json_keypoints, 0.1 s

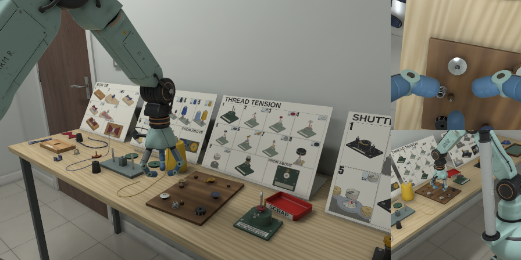R 449 105 93, 0 0 -100, 100 -8 0, 36, tips 0 -26 133, 23 13 133, -22 13 133. Camera 20 -565 459, 62 74 -28, 76 -65 -2
{"arm": {"points": [449.9, 105.1, 213.0, 421.5, 106.8, 93.1, 477.3, 102.5, 92.9], "thumb": [0.0, -26.1, 132.8], "index": [22.7, 13.0, 132.7], "middle": [-22.1, 12.8, 132.7]}}

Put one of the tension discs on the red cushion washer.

{"arm": {"points": [451.4, 104.0, 177.9, 422.4, 106.3, 58.2, 477.9, 102.0, 57.6], "thumb": [0.0, -25.7, 132.3], "index": [22.8, 13.0, 132.7], "middle": [-22.1, 12.8, 132.2]}}
